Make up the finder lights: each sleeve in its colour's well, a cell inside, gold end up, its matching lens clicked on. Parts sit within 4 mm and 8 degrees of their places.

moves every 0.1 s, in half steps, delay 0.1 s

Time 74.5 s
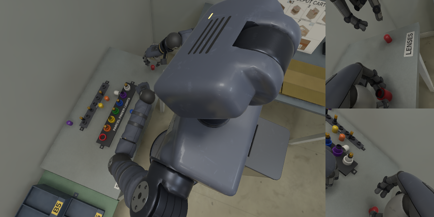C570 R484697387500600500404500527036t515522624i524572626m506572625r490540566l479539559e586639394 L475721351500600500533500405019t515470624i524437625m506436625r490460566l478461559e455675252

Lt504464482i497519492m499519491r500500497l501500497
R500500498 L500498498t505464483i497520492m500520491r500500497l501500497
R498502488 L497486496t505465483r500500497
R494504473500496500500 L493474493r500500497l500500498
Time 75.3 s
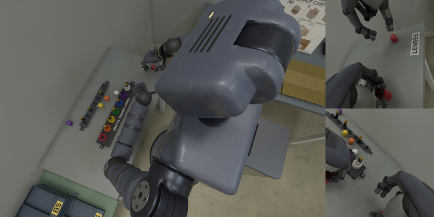C570 R481699375500600500402500520036t515521624i524572626m506573625r490540566l479539559e582649390 L468712344500600501535501406015t514468624i524438625m505437625r491460558l479460553e447672243

R475514401500474500500 L426480424500488500500i498513495r499499499l500499499
R477514402500470500500 L426482426498486500500t504474489r499499499
R479516402500468500500 L428484426498486500500t504475490m500513494l500499499
R477516402500468500500 L428484424500484500500r500499499l500499499
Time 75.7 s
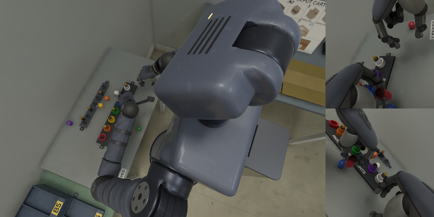C570 R477703353500600501400500498036t515521624i524572626m506573625r490540566l479539559e573662384 L453708327500600500544500410015t515468623i524438625m505437625r490459557l478459552e441668225

R477514402500470500500 L426484424500484500500t503473489i498514495m500514494r500499499e477468418
R477514402498470500500 L426482424500486500500e478462422
R477516402498470500500 L426482424498486500500e484460422
R477516402500470500500 L428484424498486500500e490458423
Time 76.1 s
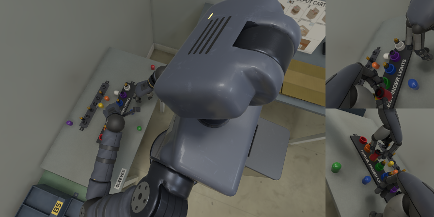C570 R471706329500600500404500473036t515521624i524572626m506573625r490540566l479539559e562673376 L435704308500600500555500416015t515468623i525438625m505437625r490458556l478458551e438661207

R477516402500472500500 L428490424500488500500e494454424
R477518404500476500500 L428498426500488500500
R478524412498480500500 L436516437500490500500
R483528426498486500500 L450534451500494500500
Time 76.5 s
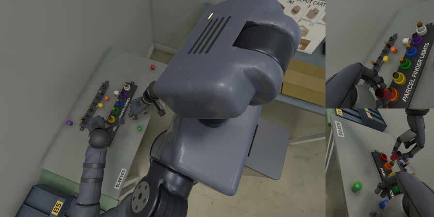C570 R467710310500600501410500457036t515521624i524572626m506573625r490540566l479539559e551681366 L421703294500600500561500421015t515468623i525438625m506437625r490458556l478458551e438652192

R490528451500492500500 L473538472
R496522476 L490532489
R499514494498498500500 L500518498
hold
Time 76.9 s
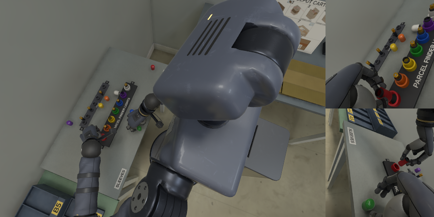C570 R465715301500600501412501452036t515521624i524572626m506573625r490540566l479539559e548683361 L416710288500600500563500422015t515468623i525438625m506437625r490458556l478458551e440652189

L500500500
hold
R500500498 L500502500
R500508500 L502510502
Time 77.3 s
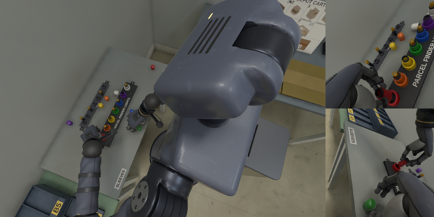C570 R465716301500600500413500451036t515521624i524572626m506573625r490540566l479539559e548683361 L416710288500600500563500422015t515468623i525438625m506437625r490458556l478458551e440652189

R500518500 L502518502
R500528500 L502520500
R500532500 L502518500
R502528500 L500518500
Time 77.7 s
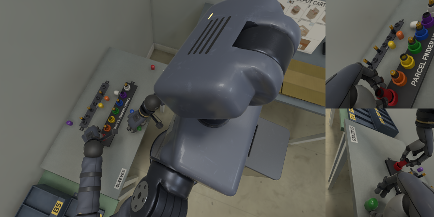C570 R465720301500600500413500451036t515521624i524572626m506573625r490540566l479539559e549683361 L417714288500600500563500422015t515468623i525438625m506437625r490458556l478458551e441653190

R502520500 L500518500
R500510500 L500514500
L500510500
hold
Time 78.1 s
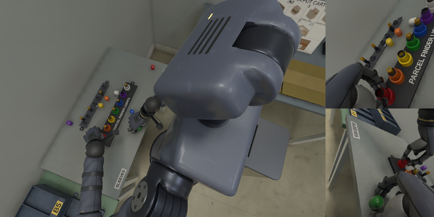C570 R465724301500600500413500451036t515521624i524572626m506573625r490540566l479539559e550683360 L417717288500600500563500422015t515468623i525438625m506437625r490458556l478458551e442655190

hold
Lt502474490i497514495r500499500
hold
Rt500505500i500494500m500496500 Lt502480493i497511497m500510496
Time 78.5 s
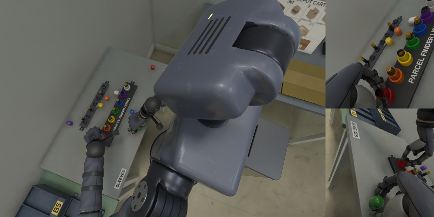C570 R465724301500600500413500451036t515521624i524572626m506573625r490540566l479539559e550683361 L417718288500600500563500422015t515468624i524438625m506437625r490457556l478458551e442655190

Rt500513500i500487500m500488500 L500500500t501493498i499503499m500504499
R500502502m500488500 L500502500t501500500i501499500m500499500r500501500
Rt500505500m500495500 Lt501502500i501498500m500498500
Rt501507498i498494498m500497499 L500498500t500502500i501497500m500497500
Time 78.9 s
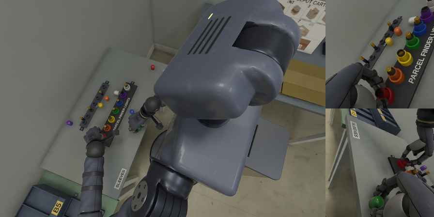C570 R465724301500600500413500451020t514528625i525563627m506564626r490540566l479539559e550683361 L417718288500600500563500422020t515470624i525436625m506435625r490458556l478458551e442655190

Rt503523491i497487495m500491495r500501498l500500498 L500490500t500503500i500496500m500496500
R500500500t505536484i496482492m499485492r500500497 L498478500t500508500i499493500m500493500r500501504l500501504
R498488500t505537483i497480492m499484492l501500497 L496464503t500507500m500495500l500501503
R491472505500502500500t506538481i497478491m499482491r500500497 L489454508r500501507l501502505
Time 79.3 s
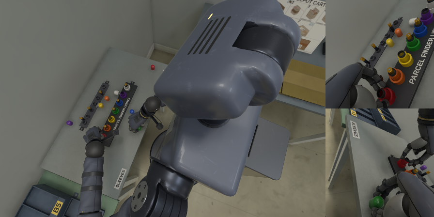C570 R465724301500600500413500451017t514531624i524563626m506563625r490540563l478539558e550683361 L416715289500600500563500422030t515476624i524430625m506430625r490459558l478459553e441653190

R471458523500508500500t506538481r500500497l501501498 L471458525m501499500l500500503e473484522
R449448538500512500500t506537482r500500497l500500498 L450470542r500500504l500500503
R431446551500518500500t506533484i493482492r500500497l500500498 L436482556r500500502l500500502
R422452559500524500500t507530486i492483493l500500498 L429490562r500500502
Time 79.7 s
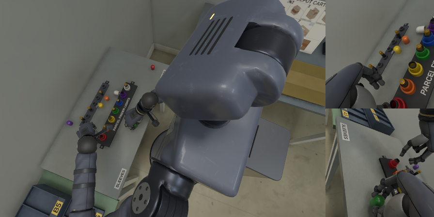C570 R457714307500600500410500457014t513533623i528559625m504564625r490540560l479540555e542682362 L409707295500600500563500422035t515478624i524428625m506428626r490459564l478460557e434651198

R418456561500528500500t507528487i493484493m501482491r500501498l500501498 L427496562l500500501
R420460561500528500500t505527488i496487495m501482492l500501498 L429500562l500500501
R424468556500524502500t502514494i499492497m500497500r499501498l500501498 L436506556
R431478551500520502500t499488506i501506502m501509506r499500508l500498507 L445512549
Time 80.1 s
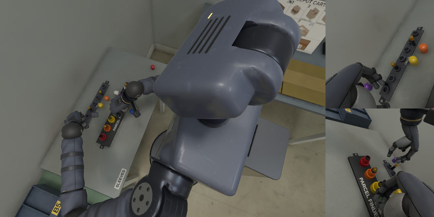C570 R440705320500600500403500476000t516547618i523553623m505551619r491541558l478541552e529681361 L393706308500600500563500422035t515479624i524428625m507428626r490460566l478460558e429652213

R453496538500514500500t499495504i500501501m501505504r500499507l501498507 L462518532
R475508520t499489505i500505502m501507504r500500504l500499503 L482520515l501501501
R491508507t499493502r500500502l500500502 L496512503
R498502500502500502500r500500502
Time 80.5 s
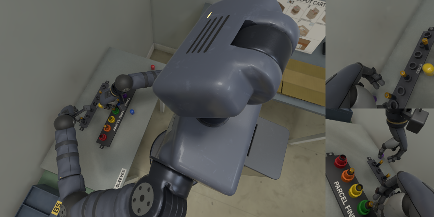C570 R430705326500600499401500484005t515538624i523558625m506558625r490540564l479539557e524680361 L385710314500600500563500422035t515479624i524428625m507428626r490460566l479461559e428653219

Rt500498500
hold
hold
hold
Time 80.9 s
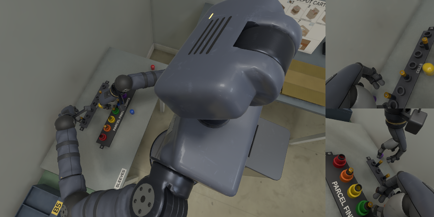C570 R430705326500600500401500484010t515535624i523559625m506559625r490540566l478539559e524680361 L386710314500600500563500422035t515479624i524428625m507428626r490460566l479461560e428653219

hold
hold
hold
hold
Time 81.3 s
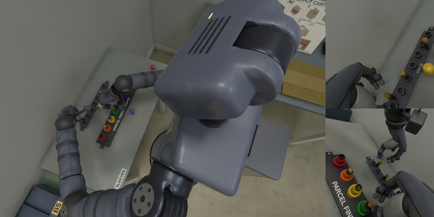C570 R430705326500600500401500484010t515535624i523559625m506559625r490540566l478539559e524680361 L386710314500600500563500422035t515479624i524428625m507428626r490460566l479461560e428653219

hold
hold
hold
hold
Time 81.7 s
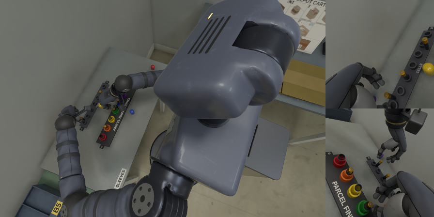C570 R430705326500600500401500484010t515535624i523559625m506559625r490540566l478539559e524680361 L386710314500600500563500422035t515479624i524428625m507428626r490460566l479461560e428653219

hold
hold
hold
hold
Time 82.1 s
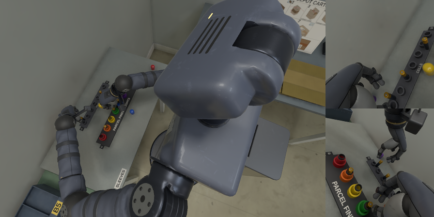C570 R430705326500600500401500484010t515535624i523559625m506559625r490540566l478539559e524680361 L386710314500600500563500422035t515479624i524428625m507428626r490460566l479461560e428653219

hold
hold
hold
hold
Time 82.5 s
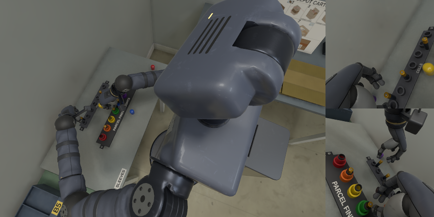C570 R430705326500600500401500484010t515535624i523559625m506559625r490540566l478539559e524680361 L386710314500600500563500422035t515479624i524428625m507428626r490460566l479461560e428653219

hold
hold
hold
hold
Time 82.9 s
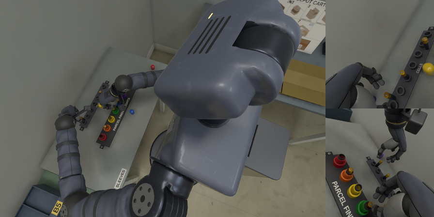C570 R430705326500600500401500484010t515535624i523559625m506559625r490540566l478539559e524680361 L386710314500600500563500422035t515479624i524428625m507428626r490460566l479461560e428653219

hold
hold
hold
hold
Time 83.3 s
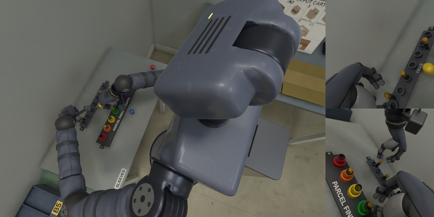C570 R430705326500600500401500484010t515535624i523559625m506559625r490540566l478539559e524680361 L386710314500600500563500422035t515479624i524428625m507428626r490460566l479461560e428653219

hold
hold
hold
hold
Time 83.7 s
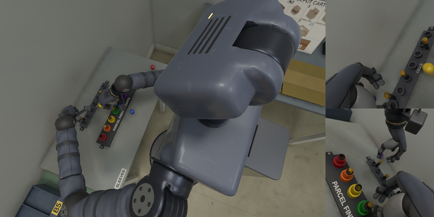C570 R430705326500600500401500484010t515535624i523559625m506559625r490540566l478539559e524680361 L386710314500600500563500422035t515479624i524428625m507428626r490460566l479461560e428653219

Rt500499500i500501500
Rt500492502i500511503m499494495
Rt499476503i498527503m499484479
Rt500463500i494538499m499484462
Rt500463497i494534496m501493460
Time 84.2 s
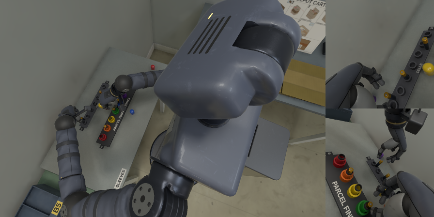C570 R430705326500600500401500484029t514519627i523579629m505547611r490540566l478539559e524680361 L386710314500600500563500422035t515479624i524428625m507428626r490460566l479461560e428653219

Rt501475496i494520495m501499474
hold
Rm500500495
Rm500501497
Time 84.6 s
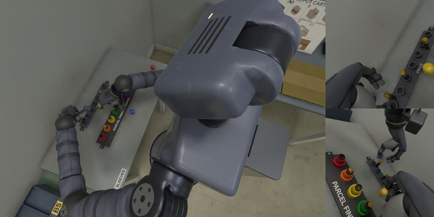C570 R430705326500600500401500484069t515488623i516602625m506542577r490540566l478539559e524680361 L386710314500600500563500422035t515479624i524428625m507428626r490460566l479461560e428653219

R499500504500498500500t500507501i500493500
R500502514500490500500t500512501i500488500
R500504524500482500500t500514501i500488500
R499506533500474500500t500513500i500488500
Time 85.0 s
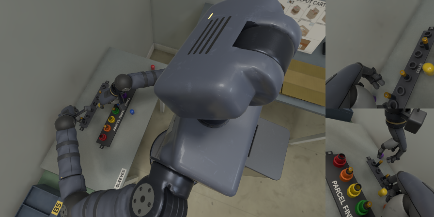C570 R430705328500600501402500479056t515497624i516592625m506544574r490540566l478539559e525679364 L386710314500600500563500422035t515479624i524428625m507428626r490460566l479461560e428653219

R499506535500468500500t500513500i500487500
R499506533500466500500t500513500i500488500
R500506528500466500500t500511500i500495500
R500504526500464498500t500503500i500497500
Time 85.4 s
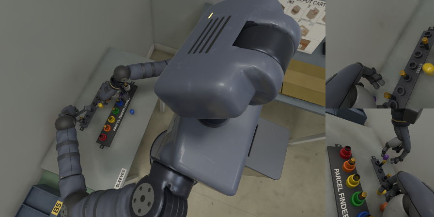C570 R430706335500600501410500457033t515513624i516578625m506544574r490540566l478539559e524674373 L386710314500600500563500422035t515479624i524428625m507428626r490460566l479461560e428653219

R500504526498466500500t500502500
R500504526498466500500i500498500
R500504526500466500500t501512498i501488498m500500498r500500499l501500499
R500504524500466500500t500502500i500498500m500501500r500500501l501500500
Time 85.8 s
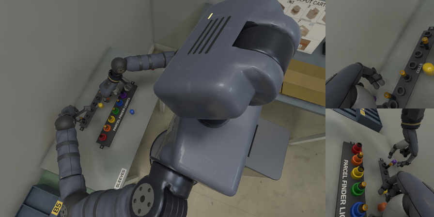C570 R430707341500600500424500435028t515516624i516575625m506544574r490540566l478539559e521669379 L386710314500600500563500422035t515479624i524428625m507428626r490460566l479461560e428653219

R500504524500466500500i499503500m500500501r500500501
R500506524500466500500i499506501m500500501l500500501
R498506527500466500500
R500508528500466500500
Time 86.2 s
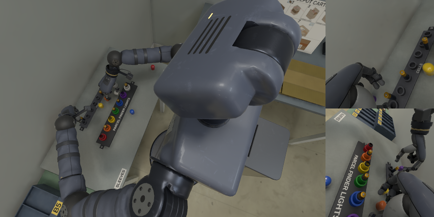C570 R429709346500600500443500418026t515518624i515575625m506544574r490540566l479539560e517665382 L386710314500600500563500422035t515479624i524428625m507428626r490460566l479461560e428653219

R501512530500466500500
R499518535500466500500
R499522535500470500500
R500524524500480500500
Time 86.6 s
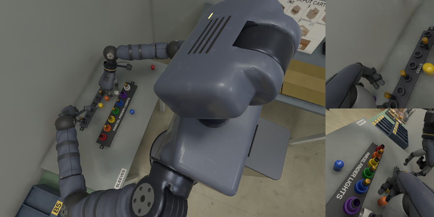C570 R429712354500600500468500405027t515518624i515576625m506544574r490540566l479539560e512662382 L386710314500600500563500422035t515479624i524428625m507428626r490460566l479461560e428653219

R500520512
R501510504502498500500
hold
hold
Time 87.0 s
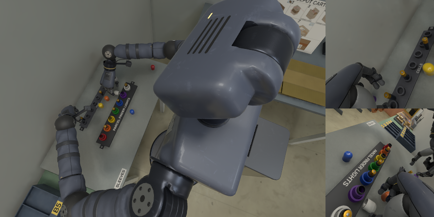C570 R429715356500600500471500404027t515518624i515576625m506544574r490540566l479539560e510662382 L386710314500600500563500422035t515479624i524428625m507428626r490460566l479461560e428653219

R500508500500498500500t500503500i500498500
R498516500t500508499i500493499m500500499r500500498l500500499
R498524500t500504500i500497500m500500499r500500499
R500530500t500499500i500501500m500500501
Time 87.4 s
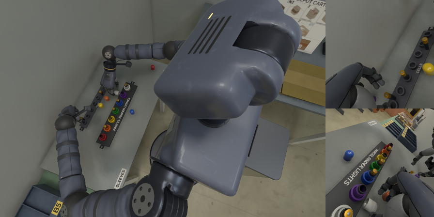C570 R429718356500600500472500404019t515524624i515571625m506544573r490540565l479539559e510662381 L386710314500600500563500422035t515479624i524428625m507428626r490460566l479461560e428653219

R500530500m500500501r500500501
R502526500l500500501
R502518500
R500512500
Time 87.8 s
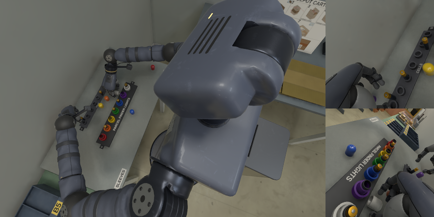C570 R429723356500600500472500404024t515520624i515574625m506544574r490540566l479539560e509663379 L386710314500600500563500422035t515479624i524428625m507428626r490460566l479461560e428653219

hold
hold
hold
hold
R500498500t500504500i500496500
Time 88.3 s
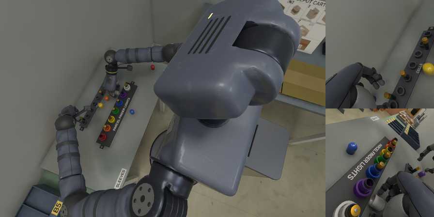C570 R429724356500600500472500404024t515520624i515574625m506544574r490540566l478539560e509663379 L386710314500600500563500422035t515479624i524428625m507428626r490460566l479461560e428653219

Rt500505500
Rt500505500i500495500
Rt500504500i500495500
Rt500504500i500495500
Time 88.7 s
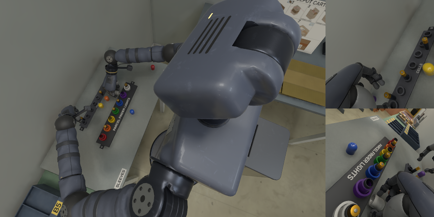C570 R429724356500600500472500404015t515526624i515568625m506544574r490540566l478539560e509663379 L386710314500600500563500422035t515479624i524428625m507428626r490460566l479461560e428653219

Rt500504500i500495500
Rt500504500i500495500
Rt500501500i500498500
R500488500t500505498i500495498m500500499r500500499l501500499
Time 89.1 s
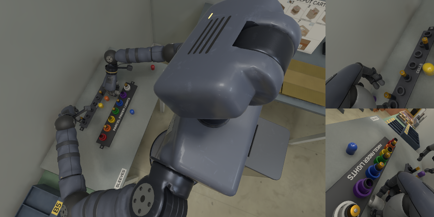C570 R429724356500600500472500404012t515528625i515566626m506544574r490540566l478539560e509663379 L386710314500600500563500422035t515479624i524428625m507428626r490460566l479461560e428653219

R502472500t500509497i501491497m500500497r500500497l501500497
R506446501500502500500t501511497i502489497
R516428502500508500500m500500497r500500497l501500497
R531434503500520500500i501490497m500500497r500500497l501500497
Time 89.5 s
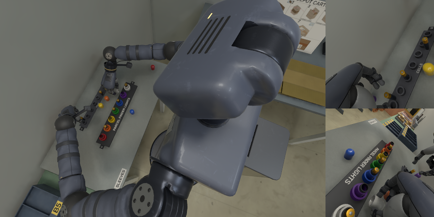C570 R431712356500600500468500405011t515529624i516564625m506544571r490540563l479539556e512662383 L386710314500600500563500422035t515479624i524428625m507428626r490460566l479461560e428653219

R544452507500530500500m500500497r500500497
R546472507500534500500t501511497m500500497r500500497l500500498
R544486507500534498500m500500497r500500497l500500498
R539496506498536498500
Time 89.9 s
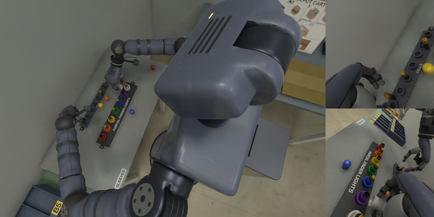C570 R440706358500600501448501415011t515529624i515564625m506544567r490540560l479539554e527663388 L386710314500600500563500422035t515479624i524428625m507428626r490460566l479461560e428653219

R533500505500536500500m500500497r500501498l500501498
R533502505500536500500
R533502505500536500500m500500497r499501498
R533506505500534500500
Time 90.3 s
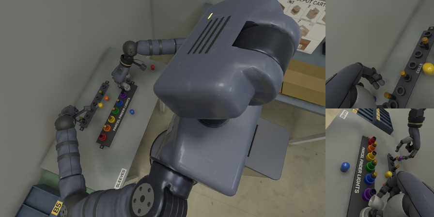C570 R447707359500600500427500432011t515529624i515564625m507544564r490541557l479540552e540664390 L386710314500600500563500422035t515479624i524428625m507428626r490460566l479461560e428653219

R531506505500534500500m500501498r500501499l500501499
R531506505500536500500
R531506503500536500500
R531506503500536500500r499502499l500501500
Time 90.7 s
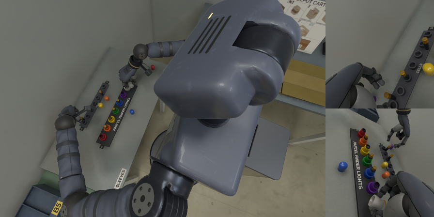C570 R454708361500600500411500454011t515529624i515565625m507545562r490541557l478541551e551664389 L386710314500600500563500422035t515479624i524428625m507428626r490460566l479461560e428653219

R531506505500536500500
R533508507502536500500
R533510505502536500500
R535512505500534500500
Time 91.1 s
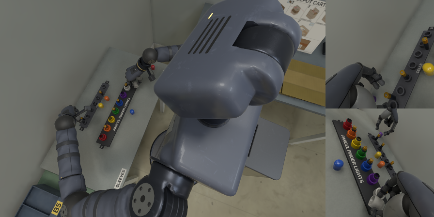C570 R461710362500600501402500479011t515529624i515565625m507545562r490543556l478542551e561665386 L386710314500600500563500422035t515479624i524428625m507428626r490460566l479461560e428653219

R537514504500534500500
R539520506500536500500
R541526506500536500500
R543540505502532500500
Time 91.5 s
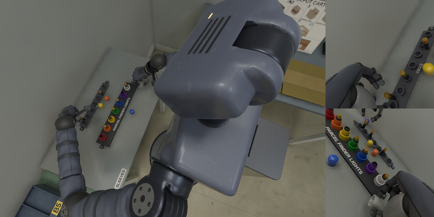C570 R469714363500600500400500506011t515529624i515565625m507545562r490543556l478542551e572668378 L386710314500600500563500422035t515479624i524428625m507428626r490460566l479461560e428653219

R539552506502526500500
R527548504500516500500
R510536502
R502520500
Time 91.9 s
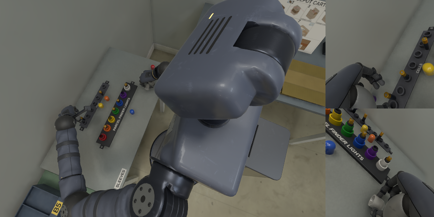C570 R475723365500600500402500519011t515529624i515565625m507545562r490543556l478542551e578669371 L386710314500600500563500422035t515479624i524428625m507428626r490460566l479461560e428653219

hold
R500500500
R500498500
hold
hold
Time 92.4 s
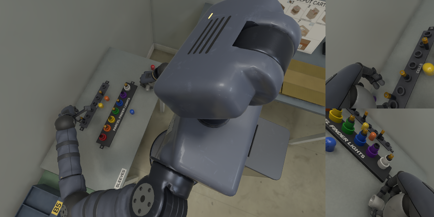C570 R475724365500600501402500519011t515529624i515565625m507545562r490543556l478542551e578670371 L386710314500600500563500422035t515479624i524428625m507428626r490460566l479461560e428653219

Rt500505499i501495499
R500502500t500499500i500499500
Rt500498500i500501500
Rt500498500i500503500
Rt500497500i500504500
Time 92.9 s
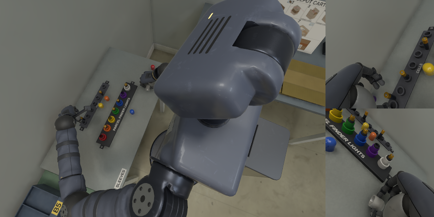C570 R475724365500600501402500519014t515526624i515566625m507545562r490543556l478542551e578670371 L386710314500600500563500422035t515479624i524428625m507428626r490460566l479461560e428653219

Rt500494500i500506500m500499503r500499502l500499501
Ri500505500m500499507r501497503l500500503
Ri500504500m500498507r500498506l500499503
Rm500499507r500499504l501498506
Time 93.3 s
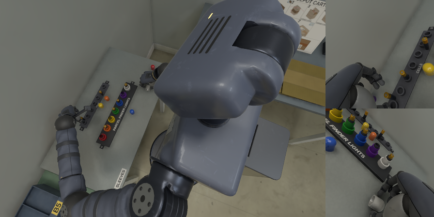C570 R475724365500600501402500519022t515521624i515573625m507543568r490540559l478541554e578670371 L386710314500600500563500422035t515479624i524428625m507428626r490460566l479461560e428653219

Rt500499500m500500505
Rr500500502l500500503
Rm500501502r500500502l500500502
R500500500496500501500r500500502
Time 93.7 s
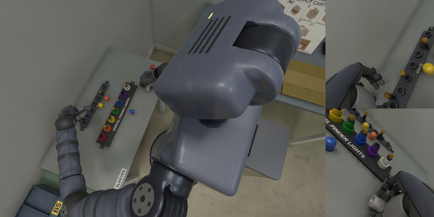C570 R475724365500600501402500519023t515520624i515574625m507543573r490540563l478540558e578670371 L386710314500600500563500422035t515479624i524428625m507428626r490460566l479461560e428653219

R500498502488500502500r500500502
R501500506481500505500r500500502
R501502506475500506500r500500502
R503502506471500507500
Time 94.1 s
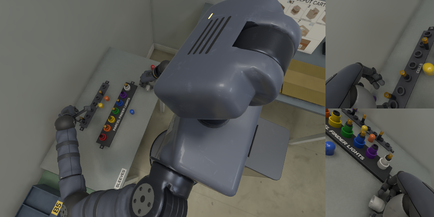C570 R475725365497599485402500519024t515520624i515574625m507544574r490540566l478539559e579666375 L386710314500600500563500422035t515479624i524428625m507428626r490460566l479461560e428653219

R501500506467500507500
R501500506465500507500
R501502506463500508500
R503502506463500508500
